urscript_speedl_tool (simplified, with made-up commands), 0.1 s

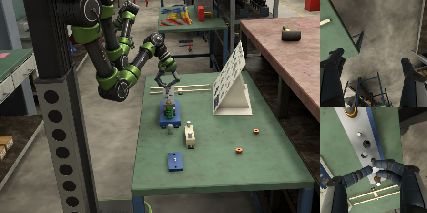R -10 679 1720, -8 100 1, -97 -8 23, 4, tips 0 -10 129, 12 10 130, -12 11 130. L -269 567 2188, -6 99 15, -91 -12 40, 126, tips 0 75 145, 12 -74 147, -12 -74 147. Base. Camera 822, -3 41 91, 100 6 0

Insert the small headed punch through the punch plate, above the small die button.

right: speedl(in_tool([0.000, -0.002, 0.022, 0.00, 0.00, 0.00]), a=5)
right: rq_move(255)
right: set_thumb([0.000, 0.000, 0.000])
right: set_index([0.000, 0.000, 0.000])
right: set_middle([0.000, 0.000, 0.000])
left: speedl(in_tool([0.000, 0.000, 0.000, 0.00, 0.00, 0.00]), a=5)
left: rq_move(0)
left: set_thumb([0.000, 0.000, 0.000])
left: set_index([0.000, 0.000, 0.000])
left: set_middle([0.000, 0.000, 0.000])
set_base([0.000, 0.000, 0.00])
